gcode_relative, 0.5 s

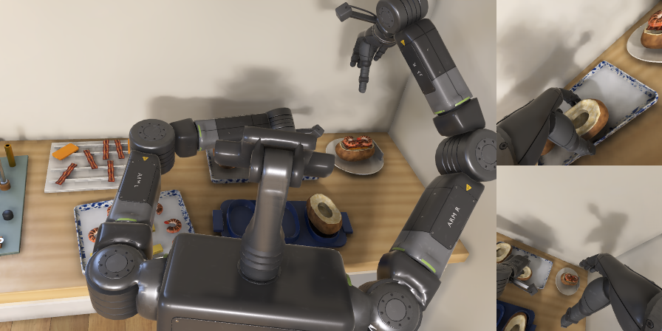R 560 -203 1227, 0 0 -100, 100 0 0, 96, tips 15 -12 123, 21 106 124, 4 106 125, -13 107 122, -28 104 102. L 619 -42 898, 0 0 -100, -99 -14 0, 85, tips 15 3 125, 24 -97 126, 6 -97 125, -10 -40 66, -21 -39 59. Base. Camera -426 58 1732, 77 -3 -63, 5 -99 11

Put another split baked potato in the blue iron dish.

T2 G91 G1 X0.0 Y0.0 Z0.0 A0.0 B0.0 C0.0 S74.3
T2 M100 (thumb) 0.1 -3.9 0.0
T2 M100 (index) -0.1 7.2 0.1
T2 M100 (middle) 0.0 8.8 0.0
